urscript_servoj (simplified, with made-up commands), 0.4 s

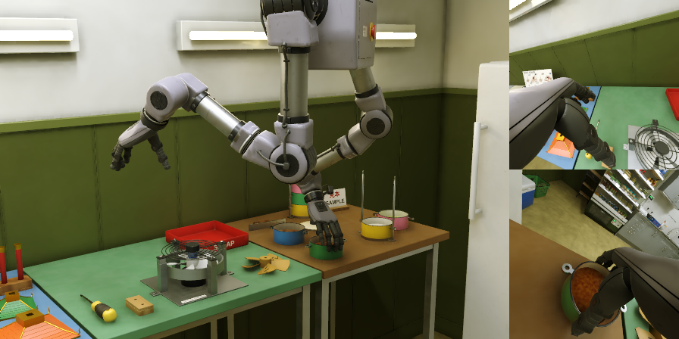R joints -23 17 81 43 -88 -145, 85 -342 39, 0 0 -100, -70 71 0, 96, tips 17 -12 123, 26 108 121, 5 110 121, -16 107 118, -43 116 92. L joints -5 -4 132 12 -87 10, 424 195 381, 4 -34 -94, -100 -3 -3, 96, tips 15 12 123, 26 -105 124, 5 -106 125, -16 -106 122, -40 -102 103. Torso joints 783. Base. Camera -348 1490 664, 34 -92 -20, -94 -35 -1
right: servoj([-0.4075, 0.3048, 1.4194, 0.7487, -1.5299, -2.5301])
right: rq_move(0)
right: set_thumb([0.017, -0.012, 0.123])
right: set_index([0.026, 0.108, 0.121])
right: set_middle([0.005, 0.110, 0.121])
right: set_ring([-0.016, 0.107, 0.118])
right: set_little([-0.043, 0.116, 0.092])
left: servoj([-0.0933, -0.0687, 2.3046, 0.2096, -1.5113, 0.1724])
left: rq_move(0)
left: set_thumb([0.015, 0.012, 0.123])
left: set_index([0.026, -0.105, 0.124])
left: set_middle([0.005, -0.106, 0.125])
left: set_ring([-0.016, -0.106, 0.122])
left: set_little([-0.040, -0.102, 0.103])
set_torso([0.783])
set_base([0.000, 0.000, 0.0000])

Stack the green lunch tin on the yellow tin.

right: servoj([-0.4067, 0.3047, 1.4177, 0.7490, -1.5300, -2.5308])
right: rq_move(20)
right: set_thumb([0.017, -0.012, 0.122])
right: set_index([0.025, 0.094, 0.123])
right: set_middle([0.005, 0.098, 0.122])
right: set_ring([-0.015, 0.092, 0.121])
right: set_little([-0.042, 0.116, 0.092])
